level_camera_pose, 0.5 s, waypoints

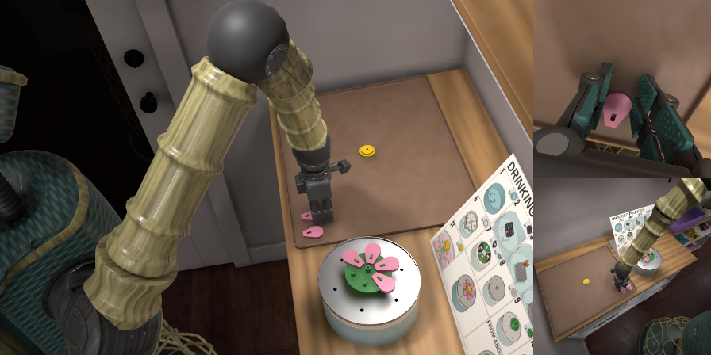R -48 1119 879, 0 100 0, 9 0 -100, 31. Base. Camera 1142, -12 74 66, 99 16 0
R488780470500600500509500400031 B500500500

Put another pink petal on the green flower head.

R488771470500600500509500400000
